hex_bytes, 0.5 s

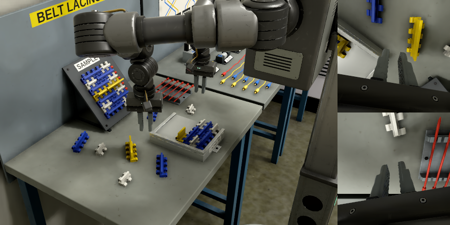R 126 748 1338, 0 100 0, -95 0 32, 18. L -76 716 1028, 1 100 0, -100 0 7, 18. Base. Camera 815, 0 54 84, 100 0 0

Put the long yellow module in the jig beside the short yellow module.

800800800800800800D698819FC9688068095E8D69800800800
